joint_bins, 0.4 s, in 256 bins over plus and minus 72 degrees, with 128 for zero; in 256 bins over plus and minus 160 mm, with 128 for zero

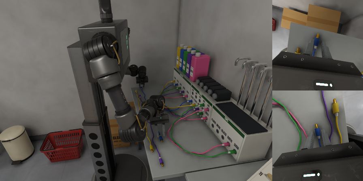R joints 18 17 -75 103 21 -114 126, 333 -144 34, 10 -41 -91, -97 -23 -1, 26. L joints -34 17 21 116 -9 -88 102, 174 528 33, -9 41 -91, 97 23 0, 26. Torso joints 928. Base. Camera 293 -913 745, -11 88 -46, 99 9 -6

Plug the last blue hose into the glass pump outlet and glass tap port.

127 127 128 123 128 132 127 61 129 130 125 123 129 131 130 61 128 128 128 128
